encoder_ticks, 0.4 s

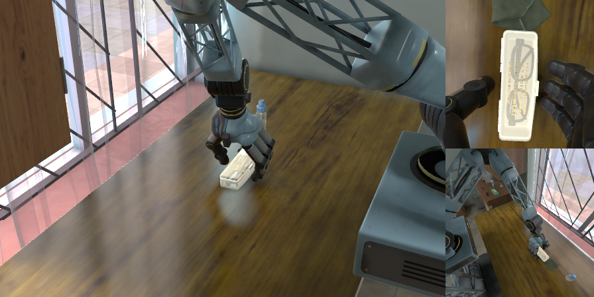R joints -26 56 -52 125 -109 -23 -79, 557 -249 38, 2 -34 -94, -100 -4 0, 69, tips 0 -47 176, 30 45 178, 0 45 178, -30 45 178. Torso joints 484. Camera 70 902 752, 37 -80 -48, -91 -43 0
1755,2688,1453,3470,807,1789,1146,69,0,-47,176,30,45,178,0,45,178,-30,45,178,484

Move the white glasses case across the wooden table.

1752,2691,1454,3470,809,1794,1147,69,0,-47,176,30,44,178,0,44,178,-30,45,178,484
